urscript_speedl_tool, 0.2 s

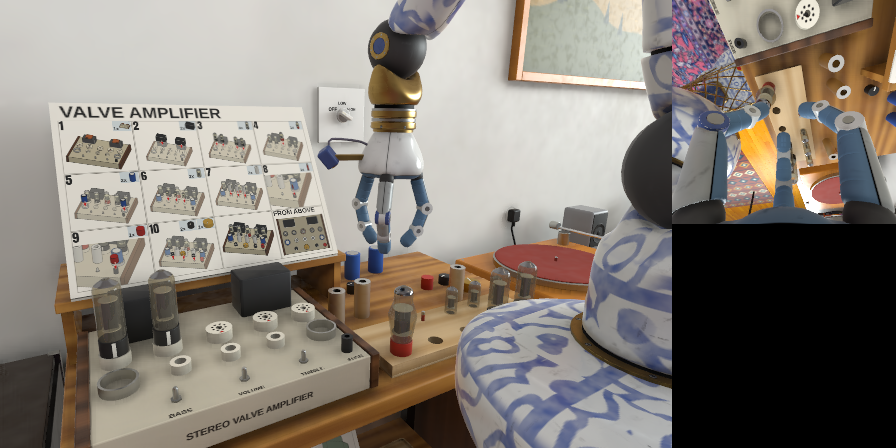R 75 169 582, -1 100 0, 26 0 97, 40, tips 0 -28 146, 24 14 147, -25 14 147. Base. Camera 1151, 0 25 97, 100 -1 0

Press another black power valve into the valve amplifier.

speedl(in_tool([-0.187, 0.133, 0.025, 0.03, -0.02, 1.76]), a=5)
rq_move(185)
set_thumb([0.000, 0.000, 0.000])
set_index([0.000, 0.000, 0.000])
set_middle([0.000, 0.000, 0.000])
set_base([0.000, 0.000, 0.00])
